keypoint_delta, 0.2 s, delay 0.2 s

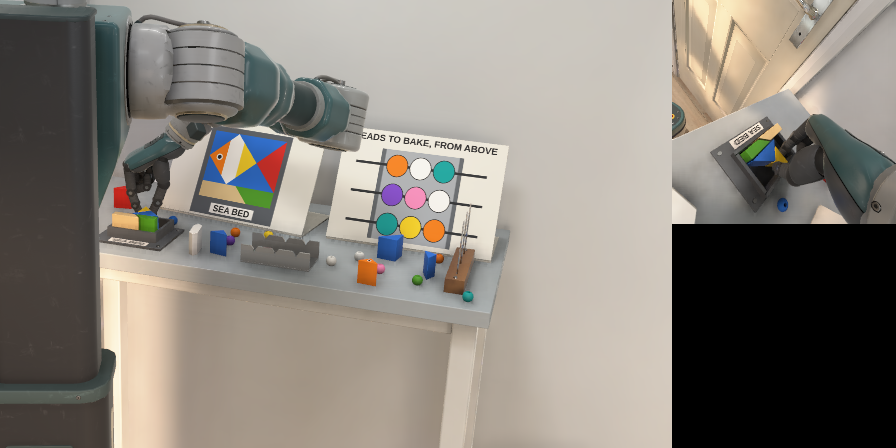R -306 560 1621, -3 100 -1, -99 -3 -12, 2, tips 15 34 125, 16 57 126, 7 45 63, -10 42 56, -22 42 51. Base. Camera 606, 2 33 94, 100 -6 0

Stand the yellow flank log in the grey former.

R499499496496501500505501501t501514496i502487495m500500500r500500500l500500501
